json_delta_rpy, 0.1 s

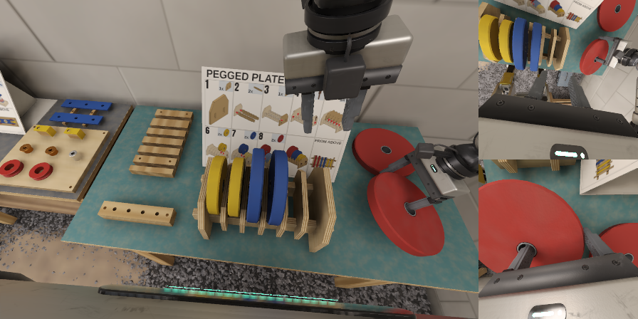R 373 -373 103, 0 34 -94, 99 14 5, 89. L 333 -107 368, -1 -22 -98, -4 -97 22, 42. Base. Head 4 56. Camera 112 4 588, 56 4 -83, 7 -100 0

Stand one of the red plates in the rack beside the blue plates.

{"right": {"position": {"x": 0.5, "y": 15.0, "z": 12.2}, "rotation": {"roll": 3.7, "pitch": 0.4, "yaw": -0.8}, "grip": 0.72}, "left": {"position": {"x": -0.3, "y": -4.4, "z": 10.9}, "rotation": {"roll": -1.4, "pitch": 0.1, "yaw": 0.0}}}
